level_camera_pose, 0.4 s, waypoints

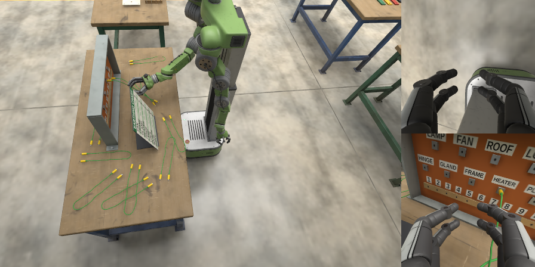R -362 1125 954, -89 22 -41, -45 -24 86, 33, tips 18 -25 146, 18 25 146, -18 25 147, -18 -25 147. L 331 1622 854, 28 96 -7, -95 27 -14, 40, tips 18 28 147, 18 -28 147, -18 -28 147, -18 28 147. Base. Camera 2112, 7 87 49, 100 -8 0
R410781489411522459455476586033t500500500i500500500m500500500r500500500 L583905464528596493405527486040t500500500i500500500m500500500r500500500 B500500500

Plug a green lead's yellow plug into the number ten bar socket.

R409782477435514425427460555033i500499500m500501500 L583905464528596493405527485040
